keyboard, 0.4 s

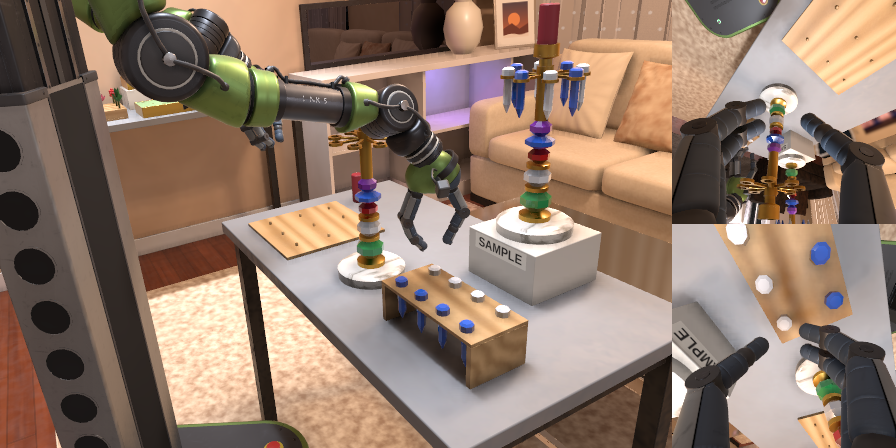R 140 399 867, 2 100 0, -99 2 -14, 30, tips 0 -24 146, 12 23 146, -12 23 146. L -152 269 1127, 31 94 -14, 43 0 90, 35, tips 0 26 146, 12 -26 147, -12 -26 147. Base. Camera 538, -3 39 92, 100 7 0

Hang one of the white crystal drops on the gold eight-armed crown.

R> f1 s1 L> x4 middle 0 2 0
